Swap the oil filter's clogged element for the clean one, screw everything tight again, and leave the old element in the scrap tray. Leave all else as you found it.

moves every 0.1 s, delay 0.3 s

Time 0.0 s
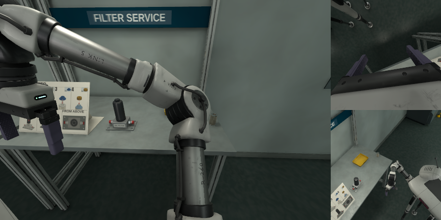C528 R430546297486599491403488522110e515535319 E527529

hold
R500499500
R500495500e500495500
R500489500e500489500
R500484500e500484500
R500481500e500481500
R500476500e499478499
R500475500e499477499
R500476500e499478499
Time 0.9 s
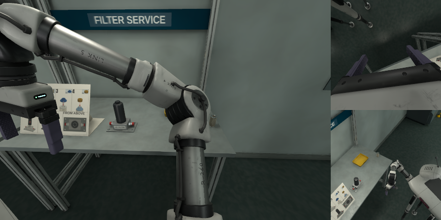C528 R430545297486599491403488522110e514535319 E527529

R500480500e500480500
R500481500e500480500
R500480500e500480500
R500481500e500480500
R500480500e500480500
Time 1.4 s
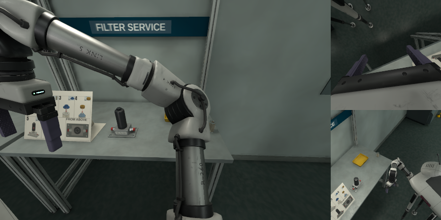C528 R430544297486599491403488522110e514534319 E527529

R500480500e500480500
R500481500e500480500
R500481500e500480500
R500481500e500480500
R500480500e500480500
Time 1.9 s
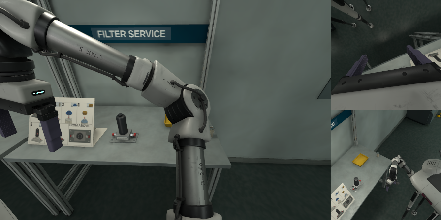C528 R430544297486599491403488522110e514533319 E527529

R500479500e500480500
R500479500e500480500
R500481500e500480500
R500481500e500480500
R500481500e500481501
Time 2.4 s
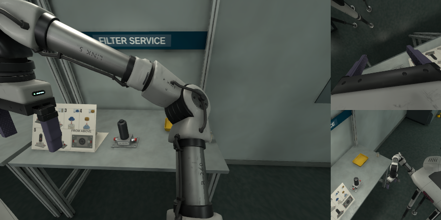C528 R430544297486599491403488522110e514534319 E527529

R500480500e500480501
R500480500e501479500
R500483500e501481501
R500488500e501485502
R500493500e501491501
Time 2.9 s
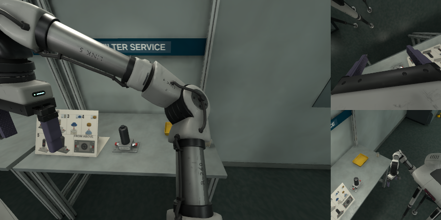C528 R430544297486599491403488522110e514533319 E527529

hold
hold
hold
hold
hold
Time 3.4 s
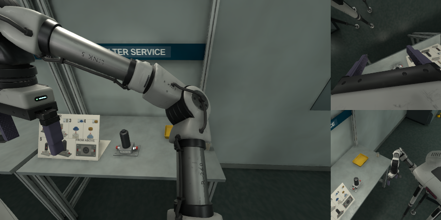C528 R430546297486599491403488522110e515535319 E527529

B503503506
B509508519
B517515534
B524521548
B529526558
B532530565
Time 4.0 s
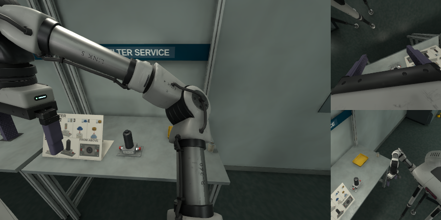C528 R430546297485599491403488522110e517535317 E527529

B533531568
B532530567
B530528562
B526525554
B521519543
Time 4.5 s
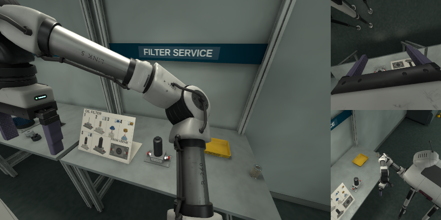C529 R430546297486599491403488522110e515535319 E527529

B514512529
B506505514
hold
hold
hold
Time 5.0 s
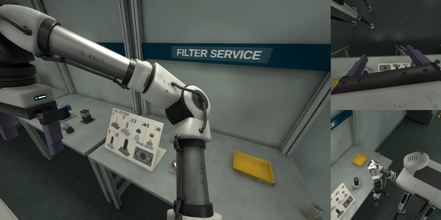C529 R430546297486599491403488522110e515535319 E527529

hold
R500500501
hold
hold
hold
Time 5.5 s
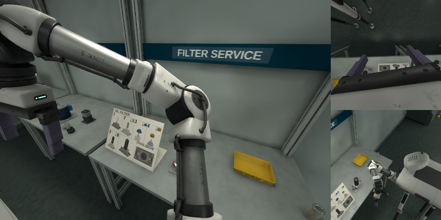C528 R430546297486599491403488522110e515535319 E527529

E494503
E473513
E442528
E413543
E398550
E404547
E430534
hold
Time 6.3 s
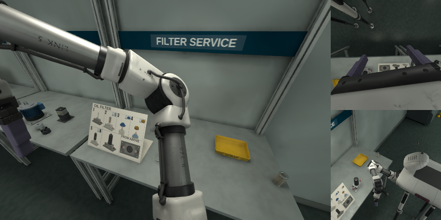C537 R412542273489599487401488492110e486531320 E509538

hold
hold
hold
hold
hold
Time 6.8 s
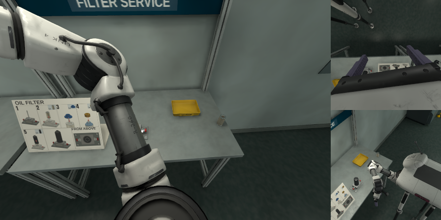C544 R404540252492599485406488468110e464529315 E495544

R501501501500502500500
R504505509500510498500
R508510519499521497497
R512516530498534495500
R516520538498544493495
R518523542498549492500e541507516
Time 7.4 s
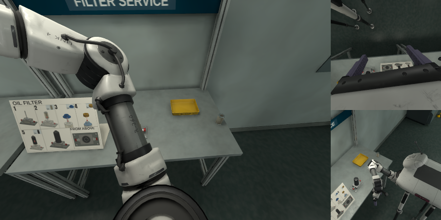C544 R406542256492599486402490483110e469529317 E495544

R519524544499550493500e540510514
R519524545499551493500e543507510
R519524544499552493496e539509509
R518524543499552493500e539506505
R518524544499551493500e538503501
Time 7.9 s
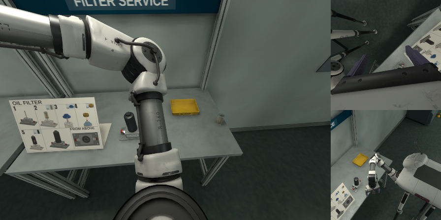C544 R415554278494599488426503567105e492531325 E495544

R519524544499551494500e536505500
R519524544500551494496e531512503
R519524544500552494500e529507499
R518524544500552495500e528503496
R518524544501552495500e526504496
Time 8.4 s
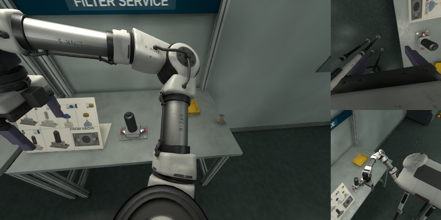C544 R424568302496599491514510599097e511536327 E495544

R518524544501551495496e521511500
R518524544501551496500e519507498
R518524544501552496500e518504496
R519523544501552496500e515506497
R518524543501551497495e512515502
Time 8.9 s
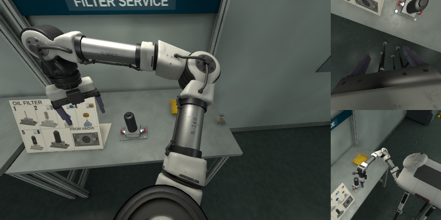C544 R435582329497600494594504534093e524540326 E495544

R518525543501551497500e510510501
R518525543502552497500e507503499
R518524542502552497500e506508501
R517525540502551498497e504517505
R515527536502548498500
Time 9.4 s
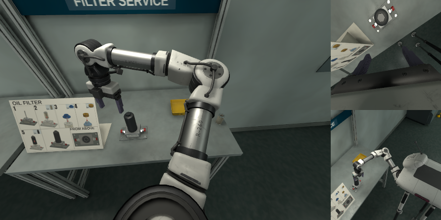C544 R443594350499600497586500450088e530544325 E495544

R512525529502543498500
R508520518502530499500
R504516509501517500500
R501511503501508500500
R500507500
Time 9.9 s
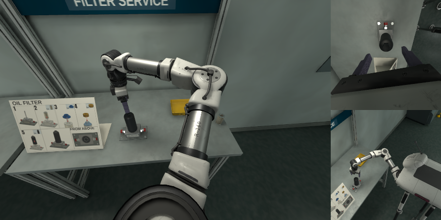C544 R450607368500600499523499403085e531549327 E495544

R499503499
R500501500
hold
hold
hold
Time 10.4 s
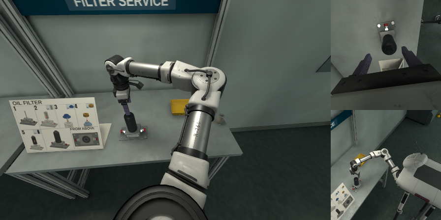C544 R450611368500600500516500401085e531550327 E495544

R496507494500501500500
R493515490500502500495
R495524492500502500500
R498529497500503500491
R500532499500503500500
R500531500500503500495
